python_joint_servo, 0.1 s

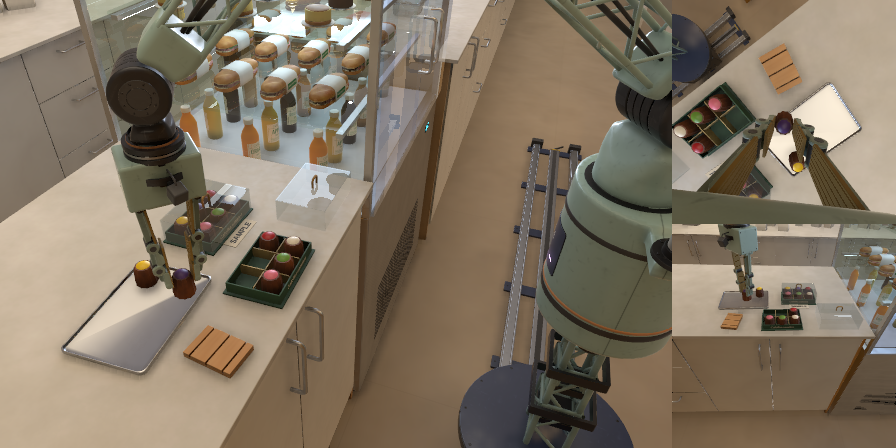R joints -32 49 88 0 43 74, 778 464 116, 1 1 -100, 68 73 2, 36. Torso joints 269. Base. Camera 282 1014 748, 27 -74 -61, -94 -35 1
arm.servo_j([-0.553, 0.847, 1.533, 0.007, 0.744, 1.293])
arm.gripper.move(0.036)
torso.move(0.269)
base.move(0.000, 0.000, 0.000)

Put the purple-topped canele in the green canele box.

arm.servo_j([-0.515, 0.805, 1.632, 0.001, 0.705, 1.260])
arm.gripper.move(0.035)
